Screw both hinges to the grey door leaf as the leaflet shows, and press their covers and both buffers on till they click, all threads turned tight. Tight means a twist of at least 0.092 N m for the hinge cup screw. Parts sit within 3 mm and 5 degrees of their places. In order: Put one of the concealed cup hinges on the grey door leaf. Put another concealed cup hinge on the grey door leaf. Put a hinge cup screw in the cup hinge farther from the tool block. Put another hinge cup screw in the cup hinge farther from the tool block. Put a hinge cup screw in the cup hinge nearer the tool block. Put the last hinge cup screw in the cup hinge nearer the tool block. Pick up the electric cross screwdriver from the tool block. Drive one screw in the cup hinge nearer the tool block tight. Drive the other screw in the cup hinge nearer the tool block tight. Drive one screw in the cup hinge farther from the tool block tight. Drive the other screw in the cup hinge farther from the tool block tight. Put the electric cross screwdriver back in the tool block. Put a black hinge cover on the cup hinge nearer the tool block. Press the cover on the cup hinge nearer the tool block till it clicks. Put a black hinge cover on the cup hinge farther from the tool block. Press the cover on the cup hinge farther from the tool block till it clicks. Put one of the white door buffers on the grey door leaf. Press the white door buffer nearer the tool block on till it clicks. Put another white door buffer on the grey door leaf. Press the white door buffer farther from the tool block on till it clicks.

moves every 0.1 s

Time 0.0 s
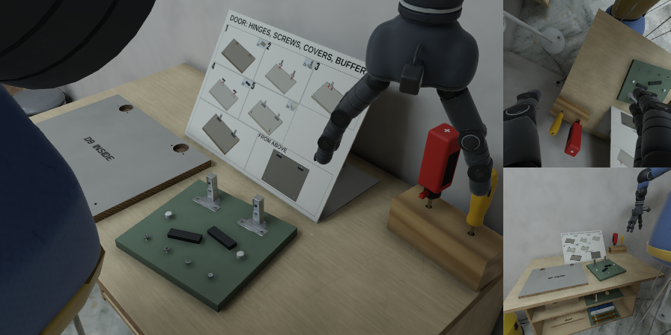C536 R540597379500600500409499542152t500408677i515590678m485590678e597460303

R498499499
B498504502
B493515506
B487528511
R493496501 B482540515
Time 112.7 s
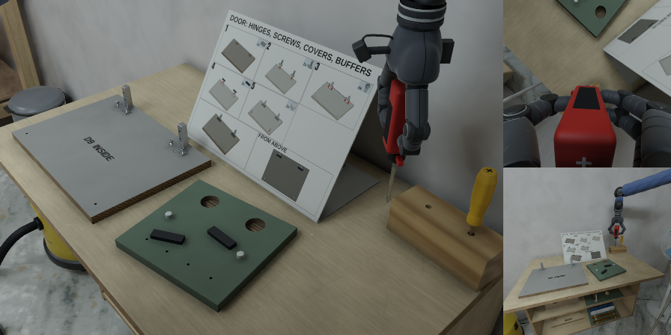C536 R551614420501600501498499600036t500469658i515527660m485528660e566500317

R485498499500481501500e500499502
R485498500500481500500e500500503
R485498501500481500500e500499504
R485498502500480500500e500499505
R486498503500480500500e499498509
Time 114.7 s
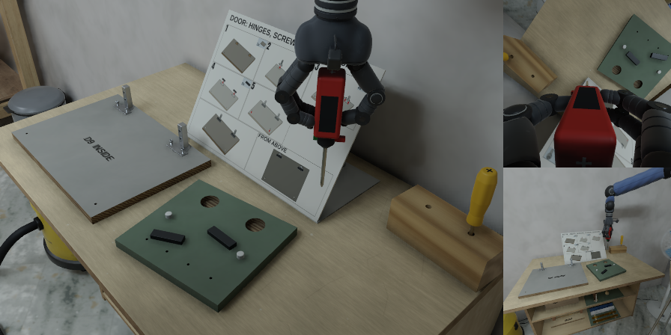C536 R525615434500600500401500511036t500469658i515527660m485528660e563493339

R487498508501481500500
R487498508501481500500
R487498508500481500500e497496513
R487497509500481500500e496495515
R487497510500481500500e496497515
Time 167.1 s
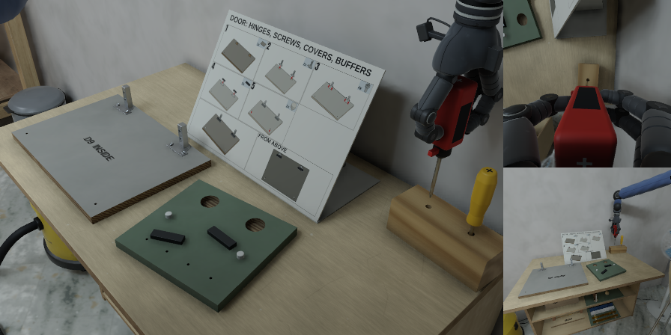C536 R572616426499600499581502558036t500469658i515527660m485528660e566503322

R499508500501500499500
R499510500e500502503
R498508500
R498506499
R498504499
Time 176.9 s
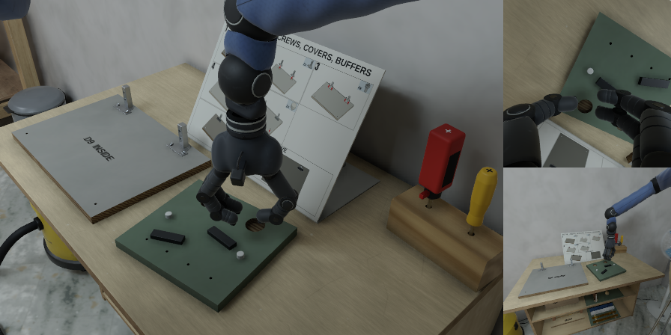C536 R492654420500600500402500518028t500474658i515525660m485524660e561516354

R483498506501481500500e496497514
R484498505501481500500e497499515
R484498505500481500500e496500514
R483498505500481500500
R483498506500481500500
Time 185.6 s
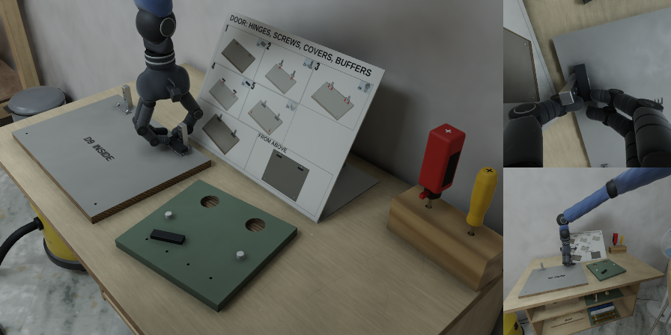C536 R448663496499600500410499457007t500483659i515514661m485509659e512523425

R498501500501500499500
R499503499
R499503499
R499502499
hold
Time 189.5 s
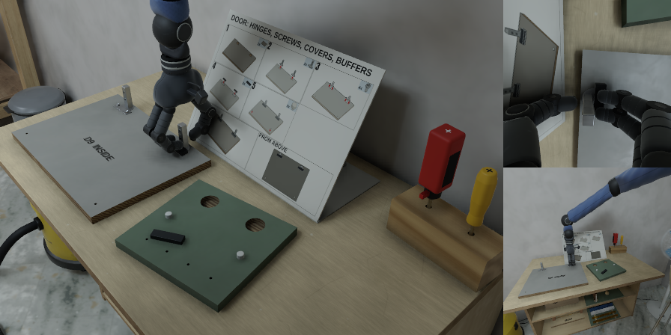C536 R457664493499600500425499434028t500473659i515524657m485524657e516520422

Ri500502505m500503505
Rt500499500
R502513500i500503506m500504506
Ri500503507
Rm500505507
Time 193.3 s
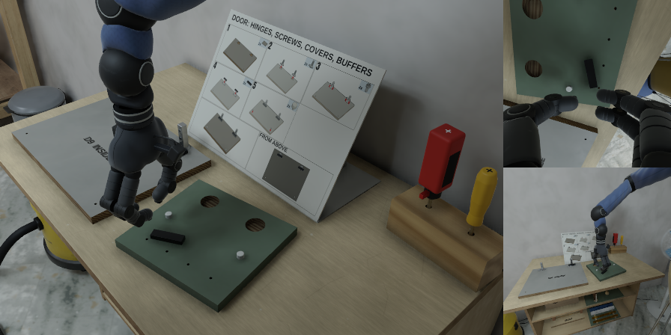C536 R450654424500600501448501415027t500475659i515524660m485524660e539513398

R497509487m500500501
R498508495
R499505498
hold
hold
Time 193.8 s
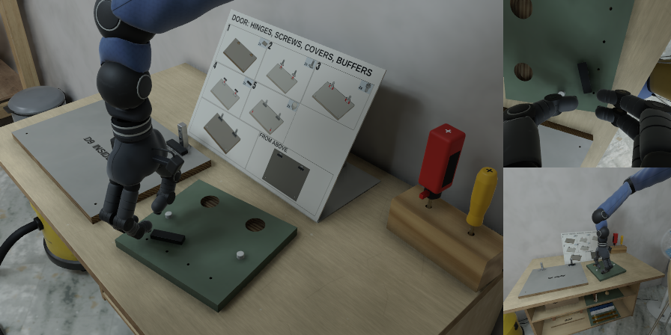C536 R450657422500600501448501414027t500475659i515524660m485524660e539516398

R498499499
hold
hold
hold
R494502496
R489505492500499501500
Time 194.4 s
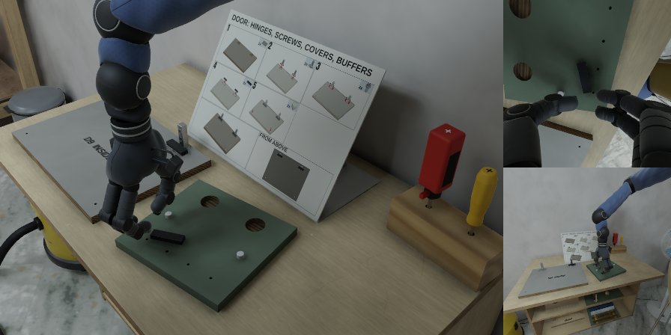C536 R449658422500600501448501414027t500475659i515524660m485524660e539516398

R484507489e496509505
R483509489e493511508
R487511492e496511506
R494512496e500511500
R500509498e505513492
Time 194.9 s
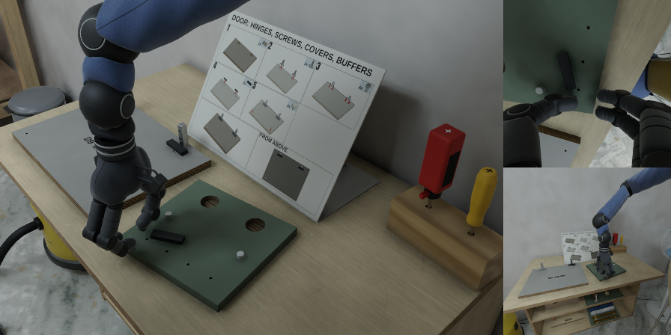C536 R443663417499600500449500414027t500475659i515524660m485524660e535522402

R503506498e509516486
R505502497e513513482
R507500496e513510481
R507498497
R507500496
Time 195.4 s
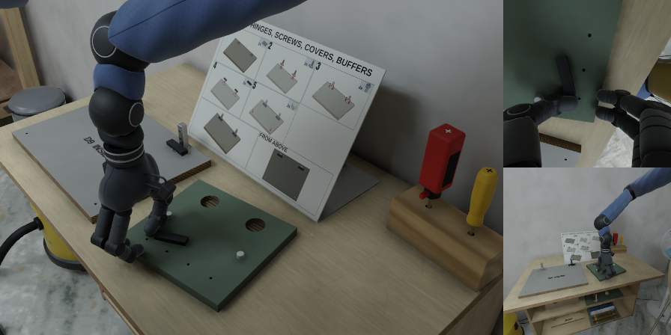C536 R447665416499600500449500414027t500475659i515524660m485524660e540527396

R507499497
R507497497
R504491499
R501486501
R504484506
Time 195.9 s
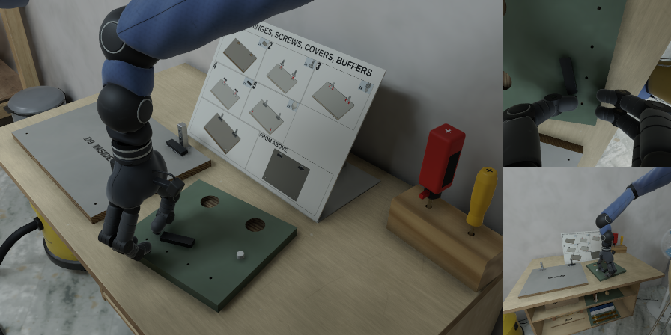C536 R450662416499600501449500414027t500475659i515524660m485524660e543525392

R510485510
R513487511
R510491507
R506494504
R502497502
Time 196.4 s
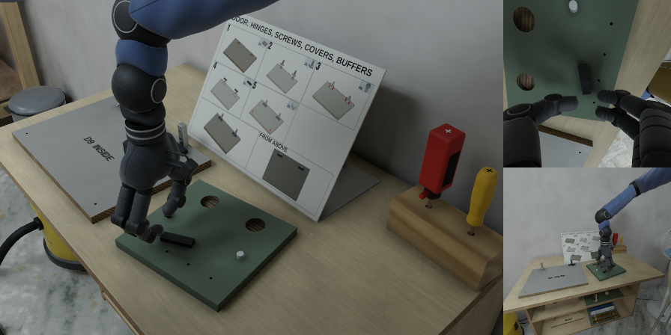C536 R455657420499600501449500414027t500475659i515524660m485524660e546520388

hold
hold
hold
hold
hold
R498502500500501500500
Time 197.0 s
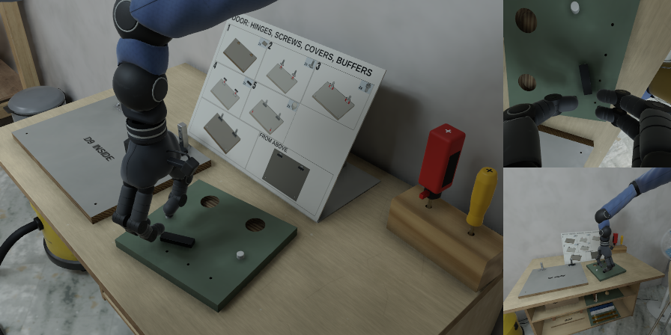C536 R455657421499600501449500414027t500475659i515524660m485524660e546520388

R498507500500502500500
R498512500500503500500e498508501
R498515499500503500500
R497513499
R498509499
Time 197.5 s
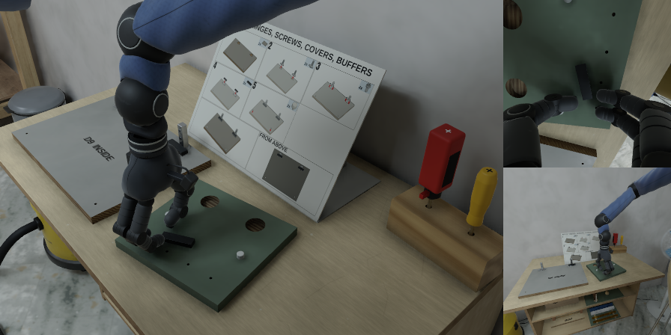C536 R455664421499600500446499416027t500475659i515524660m485524660e544524390

R498505500
R499502500
hold
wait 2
Rt500505500i500495500m500495500
hold
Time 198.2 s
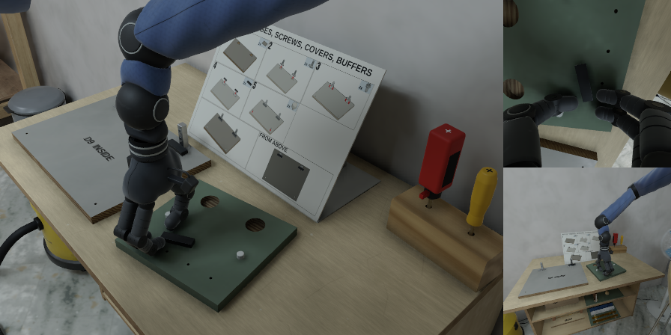C536 R455665421499600500446500416025t500476659i515523660m485524660e544526390

Ri500495500m500494500
Rt500503500i500495500m500494500
Rt500503500i500495500m500494500
Rt500503500i500495500m500494500
Rt500503500i500495500m500494500
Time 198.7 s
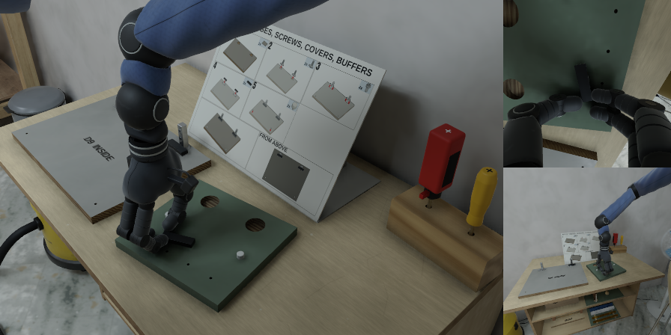C536 R455665421499600500446500416011t500482659i515515660m485514661e544525390

Rt500504500i500495500m500494500
Rt500499500i500500499m500494500
Rt500501499i500498499m500499499
Rt500503497i500497497m500500498
Rt500503498i500497499
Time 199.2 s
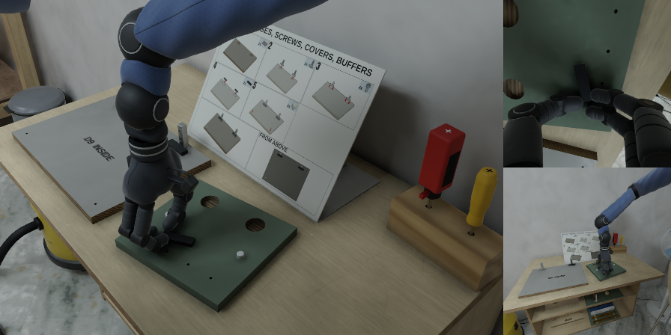C536 R455665421499600500446500416007t500482659i515514660m485509660e544525390

Rt500504498i500496498m500499499
hold
hold
R499494499
R499488500
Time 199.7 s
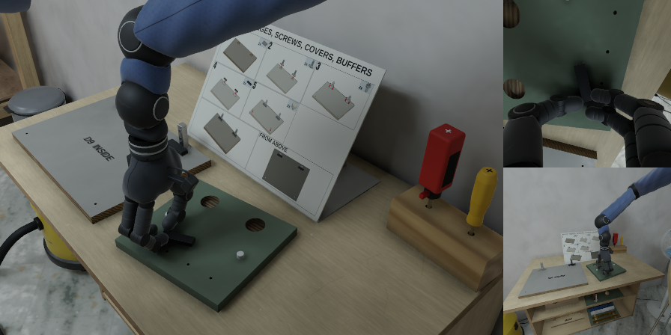C536 R455664421499600500446500416006t500482659i515515660m485508659e544525390

R499481501
R497479503500501500500
R493483511500502500500
R490490521499503500500e492491515
R485493533499504500500
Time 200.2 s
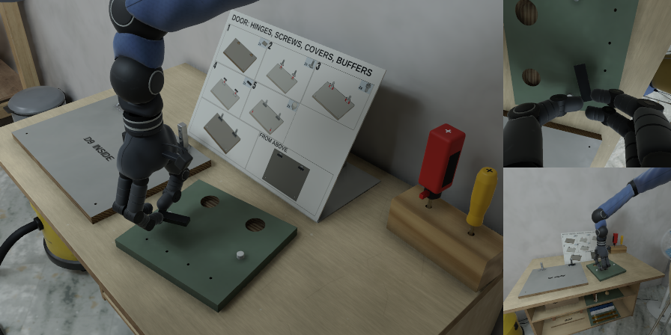C536 R452656427498600500443499418006t500482659i515515660m485508659e543520392

R481493542500505500500
R479494547500506500500
R479493549500507499500e475496533
R478493550501507499500
R477493551501506500500
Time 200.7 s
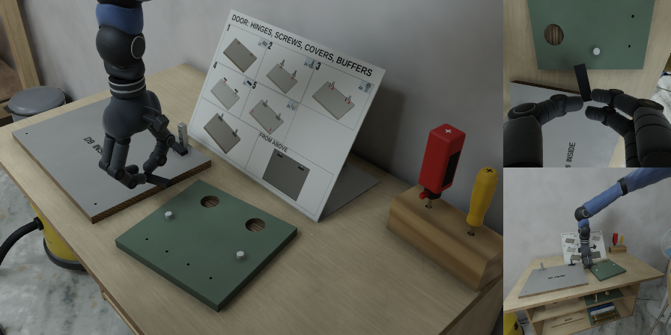C536 R441654452499600500434499425006t500483659i515515660m485508659e530518409

R478493551501506500500
R478493550501507500500
R478493550501507500500e471499527
R478493550500507500500e467498529
R478492550501506500500
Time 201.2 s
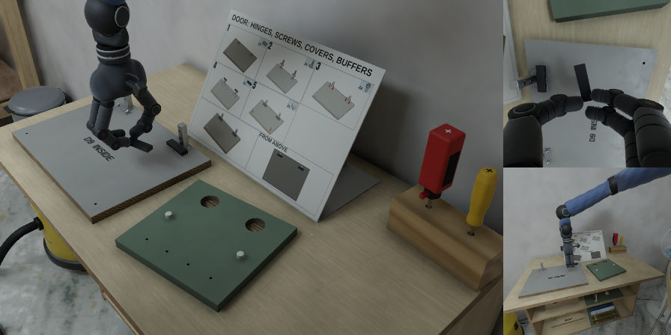C536 R430651479499600499425498434006t500483659i515515660m485508659e513517425

R478492550501506500500
R478493550501507499500
R478493550501507499500
R478493550501507500500
R478493550501506500500e459502523
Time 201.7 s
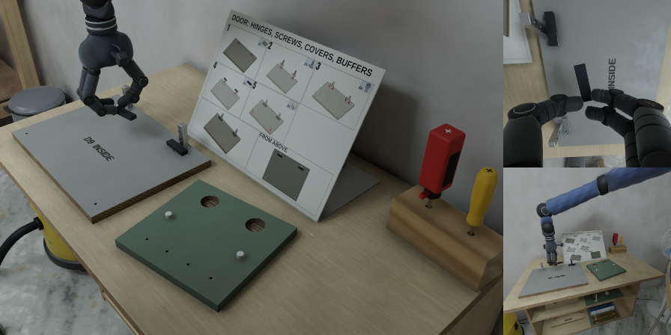C536 R418648506498600499418498443006t500483659i515515660m485508659e494519437

R478493550501506500500
R478492551501507499500
R478493549501507499500
R479494548502506499500
R483500540502505500500
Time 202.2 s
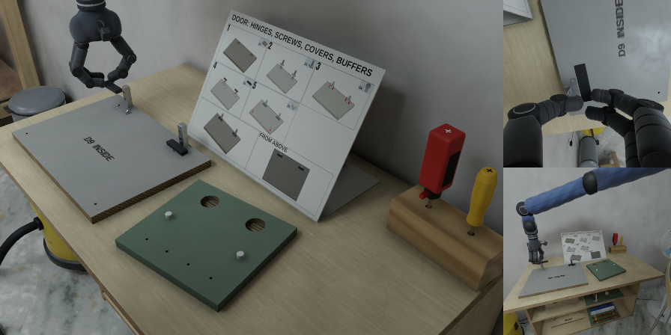C536 R407645532499600499412498453006t500483659i515515660m485508659e469521448

R486508530502504500500
R491517518501503499500
R495521510
R498519504
R499515500
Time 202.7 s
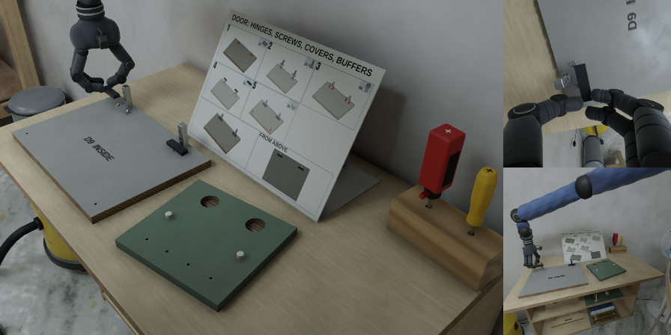C536 R404655539499600499410499456006t500483659i515515660m485508659e455528451

R499508499
R500503499501500500500
hold
hold
hold
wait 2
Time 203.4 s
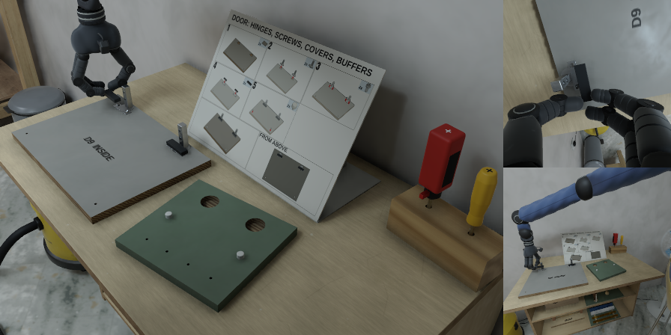C536 R404656540499600500410499456006t500483659i515515660m485508659e455530451

R502501500
R506505501
R509509501
R510511502
R507510501
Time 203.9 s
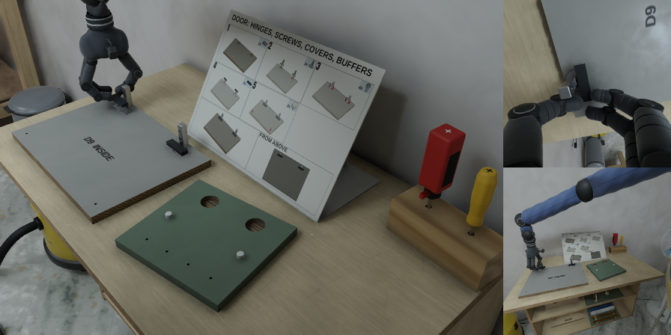C536 R408661541499600500410499456006t500483659i515515660m485508659e455532451

R503508500
R500504499
R499501499
hold
hold
R499501499501499499500
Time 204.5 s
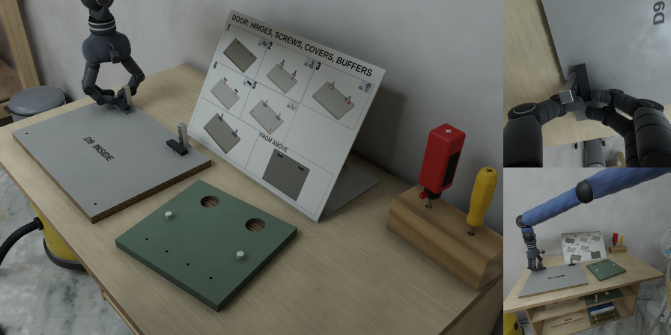C536 R409663541499600500410499456006t500483659i515515660m485508659e455534450

R499503499
R499504498
R498503499
R499502499
hold
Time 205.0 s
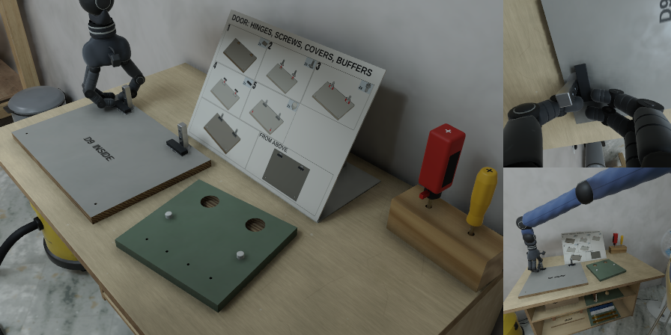C536 R409665541499600501411500455006t500483659i515515660m485508659e454535450

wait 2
Rt500502499i500497499
Rt500500501i500499500
Rt500498500i500502500m500502500
Rt500497500i500503500m500503500
Rt500495500i500505500m500505500
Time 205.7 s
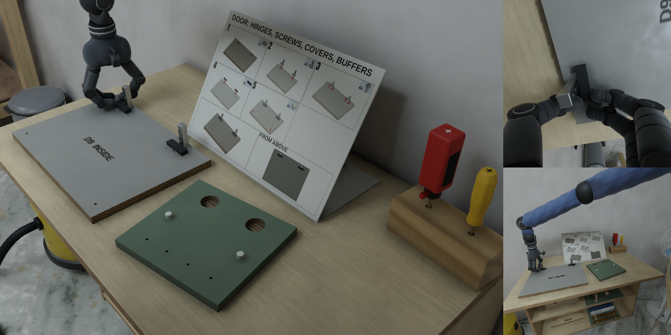C536 R409665541499600501410500455009t500481659i515516660m485509659e454535450

Rt500492500i500508500m500512501
Rt500493500i500508500m500514501
Rm500512501
hold
hold
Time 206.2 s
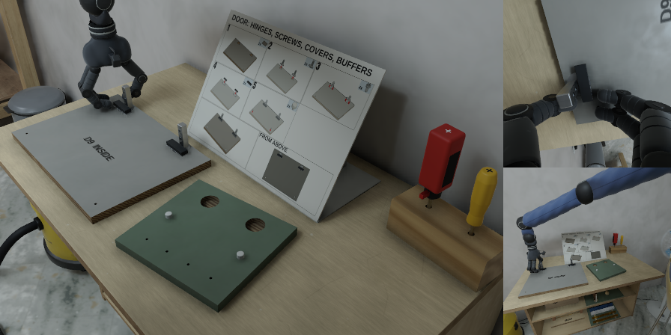C536 R409665541499600501410500455029t500473659i515525660m485524660e455535450

hold
hold
R498496499e493498502
R498491499
R500488499500498499500
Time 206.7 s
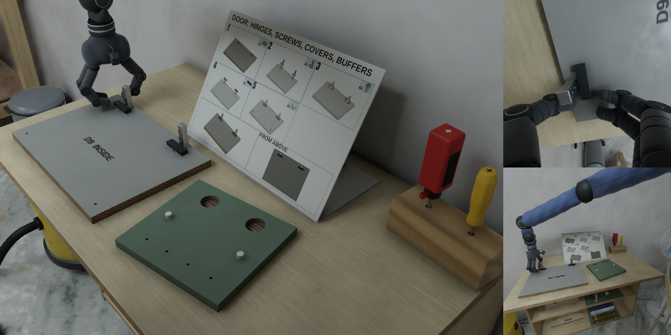C536 R408663541499600501411500455030t500473659i515525660m485525660e455533451

R503491500500496499500
R504495501500493500500
R506498502500489500500
R508498503500487500500
R507498503500487500500
